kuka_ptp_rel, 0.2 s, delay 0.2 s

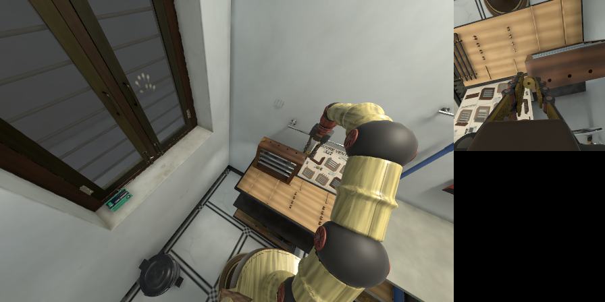R joints 11 30 17 71 0 62 -160, 709 -135 370, -2 1 -100, 52 85 0, 22. Torso joints 401. Base. Camera 57 207 1058, 62 14 -77, 22 -97 0

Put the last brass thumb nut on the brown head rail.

PTP_REL {A1 -0.05, A2 0.18, A3 -0.04, A4 -0.28, A5 0.15, A6 -0.06, A7 -0.77}
GRIP(17.8)
